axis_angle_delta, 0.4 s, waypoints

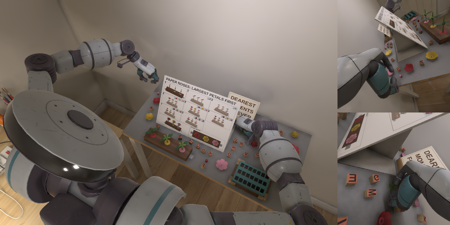R 744 -289 1, 18 -10 -98, 50 86 0, 8, tips 24 36 134, 26 76 135, 9 54 93. L 752 325 114, 1 0 -100, -20 98 0, 9, tips 24 -37 133, 26 -79 135, 8 -54 92. Base. Camera -5 -331 1200, 46 33 -82, 49 -87 -8

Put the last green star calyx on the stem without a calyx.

right position: 0.0 0.0 0.0; rotation: -0.98 0.20 0.06 0.1; gripper: 0.0; thumb: 0.0 0.6 0.0; index: 0.1 -0.8 0.0; middle: 0.0 0.0 -0.1
left position: 0.0 0.0 0.0; gripper: 0.9; thumb: 0.0 0.0 0.0; index: 0.0 0.0 0.0; middle: 0.0 0.0 0.0
base: 0.0 0.0 0.0
